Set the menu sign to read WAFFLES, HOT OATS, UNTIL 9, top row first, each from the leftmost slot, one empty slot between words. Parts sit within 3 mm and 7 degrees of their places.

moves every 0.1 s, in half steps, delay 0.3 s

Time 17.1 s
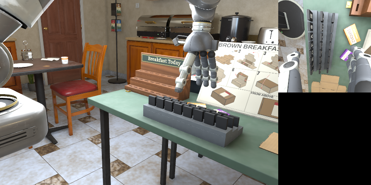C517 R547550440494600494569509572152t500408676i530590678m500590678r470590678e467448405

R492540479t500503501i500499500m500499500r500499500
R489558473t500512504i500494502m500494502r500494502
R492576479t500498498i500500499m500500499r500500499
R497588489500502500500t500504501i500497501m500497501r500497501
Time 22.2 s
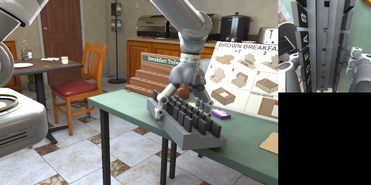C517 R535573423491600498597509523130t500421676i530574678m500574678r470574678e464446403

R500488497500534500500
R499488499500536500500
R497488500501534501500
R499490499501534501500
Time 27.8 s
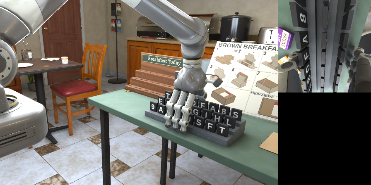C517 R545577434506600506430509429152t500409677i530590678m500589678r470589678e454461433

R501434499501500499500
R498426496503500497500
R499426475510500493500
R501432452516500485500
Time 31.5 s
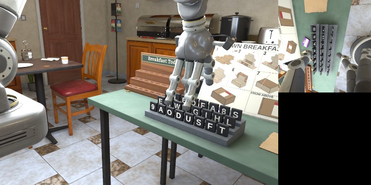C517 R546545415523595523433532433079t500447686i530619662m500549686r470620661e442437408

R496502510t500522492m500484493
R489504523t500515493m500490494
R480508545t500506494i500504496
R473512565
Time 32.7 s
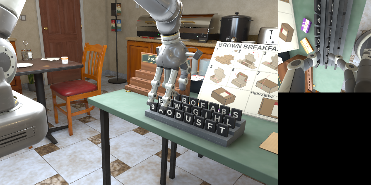C517 R534557443522595523434532432023t500476676i530622660m500522678r470620661e434440419

hold
hold
hold
R504504498
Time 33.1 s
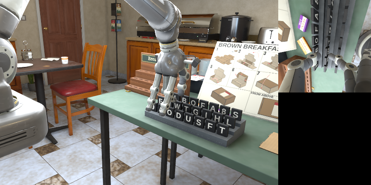C517 R534562444523595523434532432023t500476676i530622660m500522678r470620661e435442421

R506508497
R504508498
hold
hold
hold
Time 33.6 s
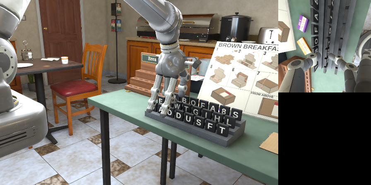C517 R534562444523595523434532432023t500476676i530622660m500522678r470620661e436443421

R500510500t500505500i500503497m500496500
R499520499
R499518499t500505500m500496500
R500510500t500505500m500495500
Rt500505500
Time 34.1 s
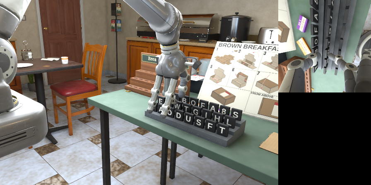C517 R534564443523595523434532432022t500477676i530622660m500522678r470620661e437443422

Rt500505500m500495500
R500500500t500505500m500495500
Rt500501499m500498499
Rt500502499i500501499m500496498r500502498
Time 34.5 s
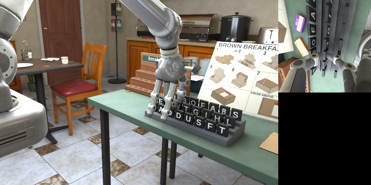C517 R534567443523595523434532432012t500482676i530621660m500517678r470620661e438444423

Ri500499501r500499500
R500498500t500504499i500498502m500494498r500499501
R500492500i500498501
R500482500i500498501r500501499
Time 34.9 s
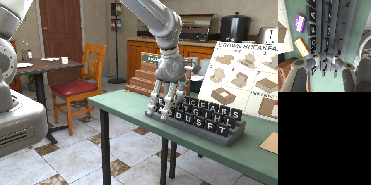C517 R534567443523595523434532432007t500484676i530620661m500515678r470619662e438444423

R500464500
R500448503i500495504
R495434514501500499500i500494504r500498501
R487428532i500494504r500497502
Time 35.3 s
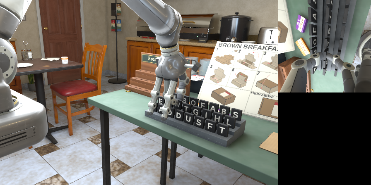C517 R534564443523595523434532432007t500485676i530617663m500515678r470617664e437443422

R477438557i500497502r500496503
R469456580501500499500r500496503
R464474595
R461486598503500497500
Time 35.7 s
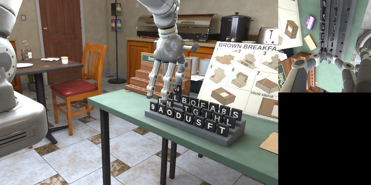C517 R533551447524594524434534433006t500485676i530611667m500514678r470615665e430439418

R462492599
R462492599503500497500e471516525
R462492599506500497500e473516524
R461492598506500497500
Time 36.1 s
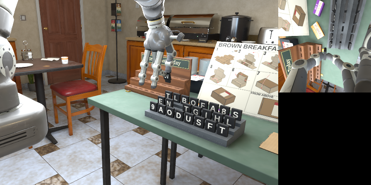C517 R524543469525593525435536433006t500485676i530611668m500514678r470611668e421440422

R460492599504500496500
R461492598504500496500
R461492598506500497500
R461492598506498497500
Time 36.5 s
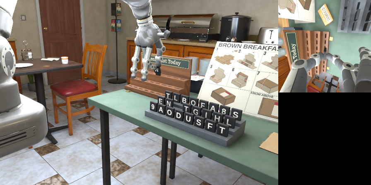C517 R516541492527592528435539434006t500485676i530611668m500514678r470611668e414445429

R462492599504498496500
R464492598504500496500
R464494598
R461496598504500498500
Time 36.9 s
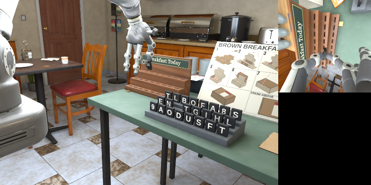C517 R507540514530591530437542435006t500485676i530611668m500514678r470611668e408452437

R465502593506500497500
R472510586
R485518560
R498524531
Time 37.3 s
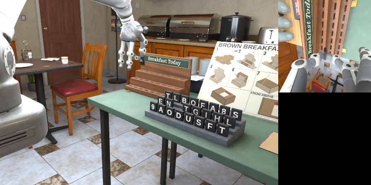C517 R499539536532589532437545437006t500485676i530611668m500514678r470611668e405463446

R502516513
hold
R501500499
R501500499
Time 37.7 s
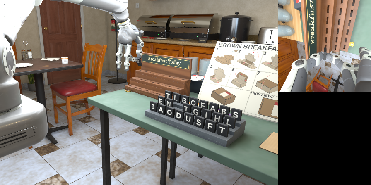C517 R496543548532589532437546437006t500485676i530611668m500514678r470611668e407472452

hold
hold
hold
R506512505499500501500
R512526511497500503500
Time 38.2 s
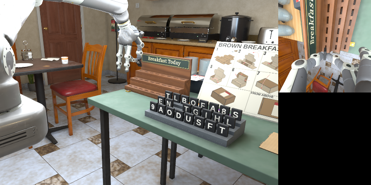C517 R496543548532589533437546437006t500485676i530611668m500514678r470611668e407472452

R512526511496502502500
R504516507
R501508501500500500500
R501508501
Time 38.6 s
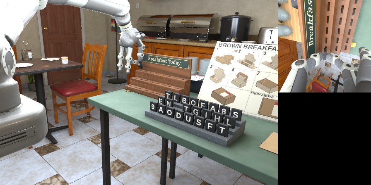C517 R497546549531589532437545437006t500485676i530611668m500514678r470611668e410475454

R501508501
R500506500
R500504500
R501504501503500500500
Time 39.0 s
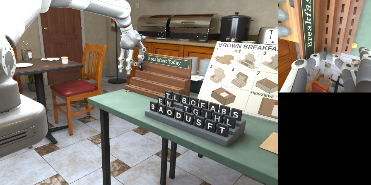C517 R498549550531590531436544436006t500485676i530611668m500514678r470611668e411477455

R506502505512500490500
R509502508519500480500
R506502505514500485500
hold
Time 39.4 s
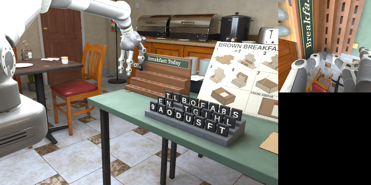C517 R498550550532589533437546438006t500485676i530611668m500514678r470611668e411478455

R503500500501500499500
Ri500499500
hold
R500500500m500499500
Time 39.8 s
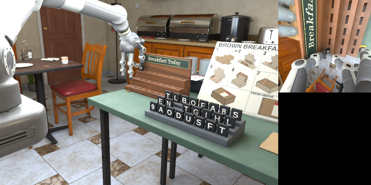C517 R500550552539583540441556441005t500485676i530611668m500513678r470611668e405476454

R499500499501500499500t500498500i500504497m500502501r500503498
R499500499504500496500t500493500i500510493m500508501r500509493
R499502499505500494500t500490500i500511492m500511501r500513490
R500500497505500494500t500490501i500510493m500510501r500511491
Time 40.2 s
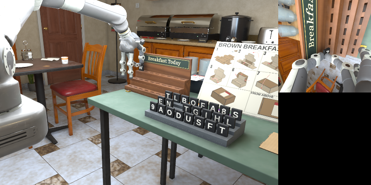C517 R499550552540583540442556442000t500487675i530610668m500510677r470611668e405476454

R497494497i500507494
R497488494
R494480492i500501499r500502498
R492474485t500498500i500505496
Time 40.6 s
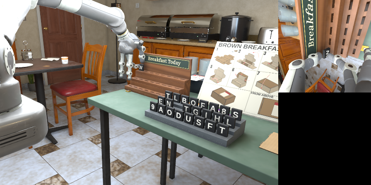C517 R499550551543580543444560444016t500480675i530621660m500519678r470623659e402475453

R493472466t500499500i500505496
R500476448499500501500i500503497
R507484430497500503500
R514494417496500504500
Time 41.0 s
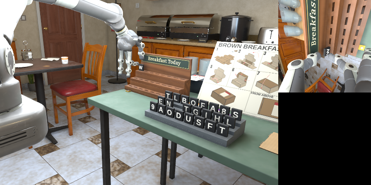C517 R498546548543579543444561444022t500476676i530624658m500521678r470623659e400471451

R518506407495500506500i500503497
R521512402492500506500
R523514399490500507500
R523514399492500509500
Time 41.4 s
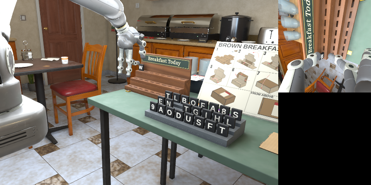C517 R500543532541581542443559443022t500476676i530622659m500521678r470623659e399460443

R525514397492500509500
R525514397490500507500i500503497
R525514400490500507500
R525516400490500510500
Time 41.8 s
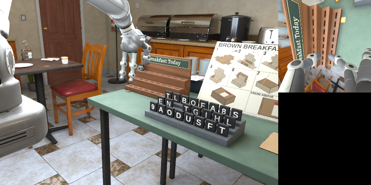C517 R505546509537585538440553439022t500476676i530623659m500521678r470623659e403449433

R523516399490500510500
R525514397490500507500
R523514399490500507500
R525514400492500509500
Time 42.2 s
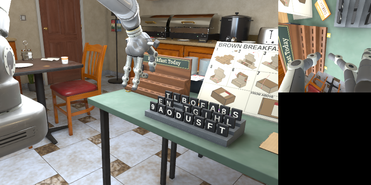C517 R510550486531589532438545436022t500476676i530622659m500521678r470623659e410442425

R525516400493500507500
R525520400495500506500
R521528407495500506500
R518534419494502503500
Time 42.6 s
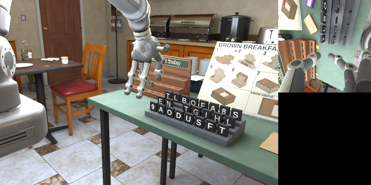C517 R514553466526592528436538433022t500476676i530622659m500521678r470623659e417437417

R512534446496502502500
R506532476
R503522491
R500510497
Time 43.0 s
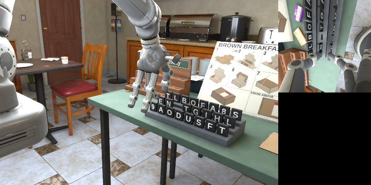C517 R519560444523594524434533432022t500476676i530622659m500521678r470623659e425435412

hold
hold
R501500501
hold
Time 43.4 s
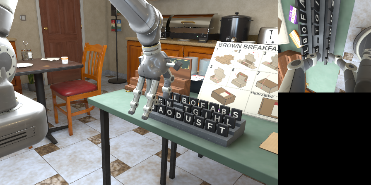C517 R520564442523595523434533432022t500476676i530622659m500521678r470623659e428436414

R500502500t500505500i500502498m500496500r500502498
R500514500m500495500
R500526500t500505500
R500526500t500505500i500503497m500495500
R500516500t500505500m500495500
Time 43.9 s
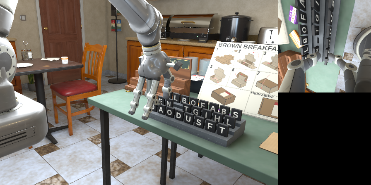C517 R520564442523595523434533432022t500476676i530622659m500521678r470623659e428436414

R499508499t500505500m500495500
Rt500505500m500495500
Rt500502499m500498499r500502498
Rt500503498i500501499m500496498r500499500
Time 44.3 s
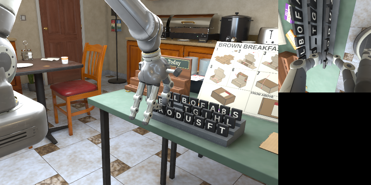C517 R520569442523595523434533432009t500482676i530621660m500515678r470622659e431438416

Ri500499501r500498502
Ri500498502r500498502
R500498500i500498501r500499500
R501492501
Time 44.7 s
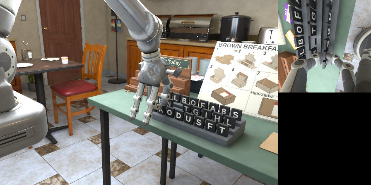C517 R520569442523595523434533432007t500484676i530620661m500514678r470621661e431438416

R501482501
R500466500i500495504r500494504
R499452501
R497434509i500494504
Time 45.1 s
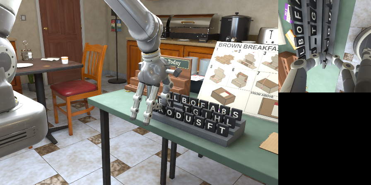C517 R520568442523595523434533432006t500484676i530617663m500514678r470617663e430438416

R497424521501500499500i500498501
R493428543
R490440567501500499500i500499500
R485460587503500497500
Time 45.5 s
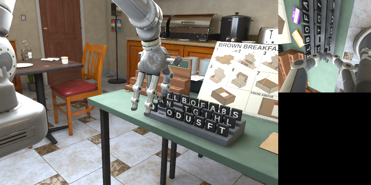C517 R520560442523594523434533432006t500484675i530613666m500514678r470612666e425434411

R482478598504500496500
R482490598504500496500
R482494601506500497500
R481496600506500497500
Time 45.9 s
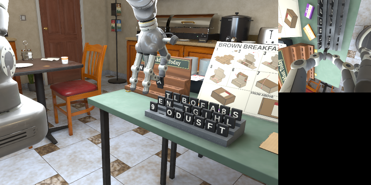C517 R517544456525594525435535433006t500484675i530610668m500513678r470611667e417434411

R482496598505500494500
R481496600505500494500
R481496600507500496500
R484496600507500496500
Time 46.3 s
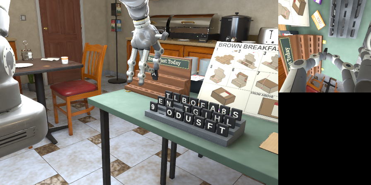C517 R513543479527592528435539434006t500484675i530610668m500513678r470611667e412439421

R482496598505500494500
R481496600505500494500
R481496600
R485498598506500497500
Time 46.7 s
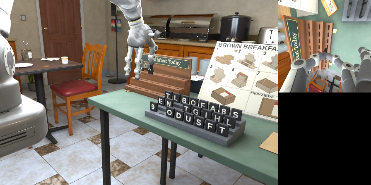C517 R510542501531590531437544436006t500484675i530610668m500513678r470611667e408447432

R488502598507500496500
R492510591
R499516581503498497500
R505520556
